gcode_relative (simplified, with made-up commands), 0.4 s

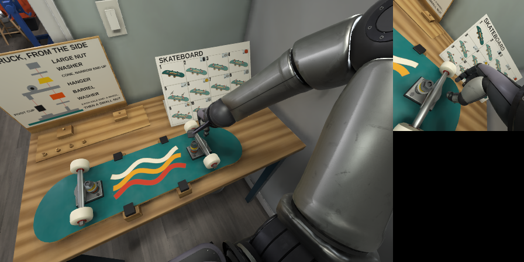R 457 -216 155, 0 1 -100, 99 -12 0, 18, tips 13 19 104, 13 61 105, 5 37 62, -8 33 55. Base. Head -25 52. Camera 119 -34 637, 56 -26 -79, -42 -91 0

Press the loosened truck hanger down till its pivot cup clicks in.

G91 G1 X1.8 Y-3.8 Z-28.5 A0.1 B0.4 C-7.7 S17.5
